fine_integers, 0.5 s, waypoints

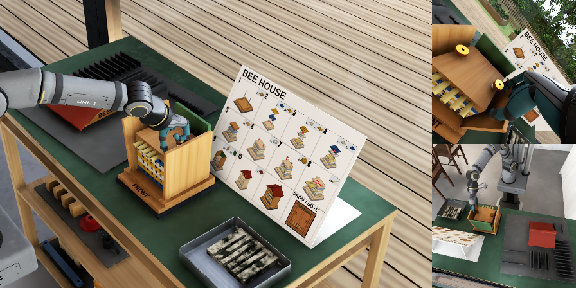R 553 -144 179, 0 0 -100, 100 1 0, 29, tips 13 11 104, 13 70 105, 5 36 62. Base. Camera -164 -1167 1131, 51 61 -60, 78 -63 1
55255,-14366,17867,22044,22349,67,2916,1254,1122,10425,1258,6977,10504,549,3620,6206,0,0,0

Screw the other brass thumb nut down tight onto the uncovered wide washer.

53986,-11714,17928,22114,22377,36,2798,1249,1163,10419,1277,6677,10506,549,3614,6210,14,-1,0
